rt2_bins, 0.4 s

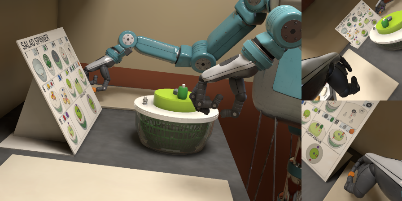R 392 -626 46, 17 23 -96, 81 -58 1, 5, tips 18 32 106, 18 60 108, 7 44 63. L 571 46 175, 0 0 -100, -57 82 0, 10, tips 18 -29 107, 18 -65 108, 7 -44 74. Base. Camera 1218 541 402, -67 -70 -25, -74 66 11

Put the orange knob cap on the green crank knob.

0 102 184 168 128 128 152 255 128 128 128 128 128 128 128 128 128 128 128 128 128 128 128 229 128 128 128 128 128 128 128 128 128 128 128 128
